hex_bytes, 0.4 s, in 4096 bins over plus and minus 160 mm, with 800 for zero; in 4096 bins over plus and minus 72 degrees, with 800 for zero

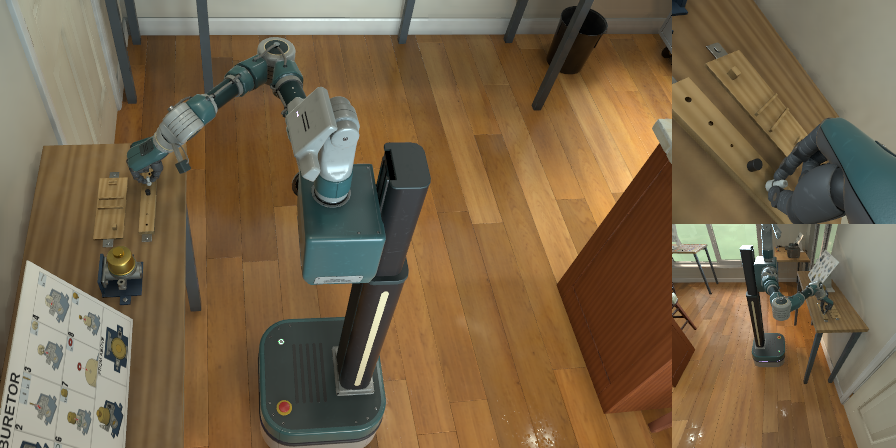R -354 1296 1051, -4 99 15, -96 0 -28, 0, tips 15 37 124, 16 56 126, 6 44 68, -10 40 59, -21 40 54. Base. Camera 2193, 8 81 59, 100 -9 0

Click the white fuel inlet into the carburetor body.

82980369C800800800FF88008008008008008008008008007F581B809800800800800800800
